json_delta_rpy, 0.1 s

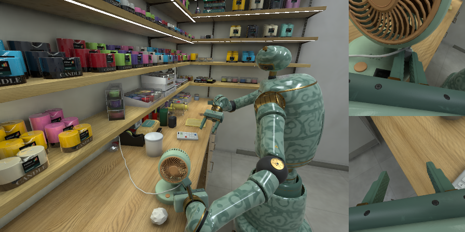R 413 198 118, 9 76 -65, 99 -12 1, 70. L 345 608 42, 64 -72 -27, -75 -66 0, 11. Camera 102 1086 526, 49 -80 -34, -85 -52 1

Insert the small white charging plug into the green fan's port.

{"left": {"position": {"x": 0.3, "y": 0.2, "z": 0.0}, "grip": 0.19}}
